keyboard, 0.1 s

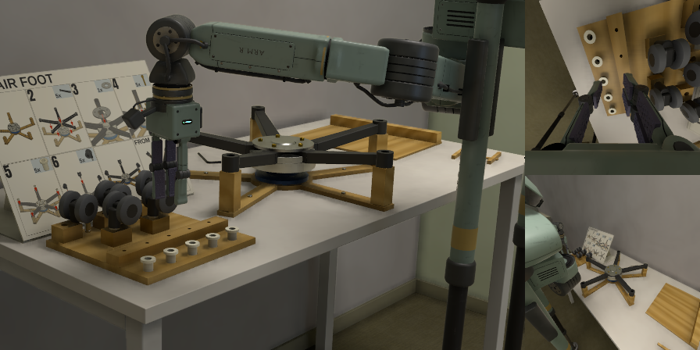R -134 393 1333, 0 100 1, -61 0 79, 34. Base. Camera 513, 1 26 96, 100 -3 0

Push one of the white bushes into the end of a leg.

> a6 f10 s21 e1
